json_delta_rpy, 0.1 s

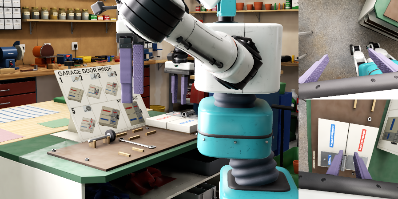R 248 -635 120, 1 -1 -100, 86 -51 1, 34. L 280 220 283, 0 0 -100, 0 -100 0, 128. Base. Camera 85 1201 437, 16 -97 -17, -99 -16 0

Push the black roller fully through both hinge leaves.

{"right": {"position": {"x": 18.0, "y": 23.0, "z": 0.1}, "grip": 0.47}}
